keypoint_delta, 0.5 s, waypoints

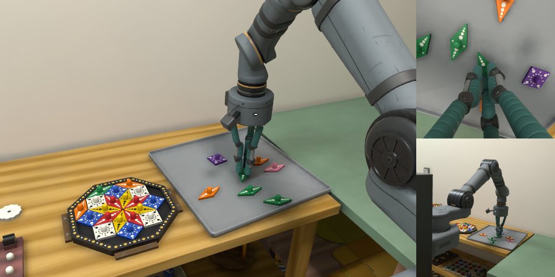R 103 502 745, 0 100 0, -99 0 -11, 11. Base. Camera 535, 1 49 87, 100 -3 0

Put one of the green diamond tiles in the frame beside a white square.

R453470470493499504504499498
